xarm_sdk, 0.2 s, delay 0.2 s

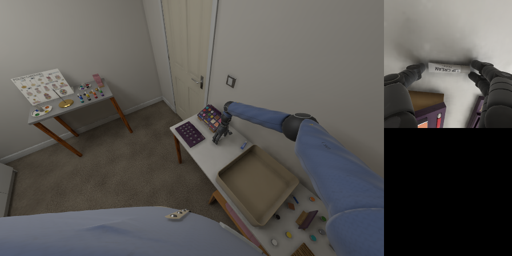R 857 3 22, 0 0 -100, -85 53 0, 103, tips 0 -64 176, 15 62 178, -15 61 178. Base. Camera 133 22 967, 61 21 -76, 33 -95 0
arm.set_servo_cartesian([857.1, 2.8, 21.7, -180.0, 0.0, -121.9])
arm.set_gripper_position(573)
arm.move_thumb(0.0, -63.5, 176.5)
arm.move_index(15.2, 61.8, 177.7)
arm.move_middle(-15.2, 61.4, 177.9)
base.move(0.0, 0.0, 0.0)

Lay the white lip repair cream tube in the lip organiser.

arm.set_servo_cartesian([856.9, 2.7, 20.2, -179.8, 0.0, -122.0])
arm.set_gripper_position(501)
arm.move_thumb(0.0, -56.5, 176.5)
arm.move_index(15.2, 55.8, 177.7)
arm.move_middle(-15.2, 56.4, 177.9)
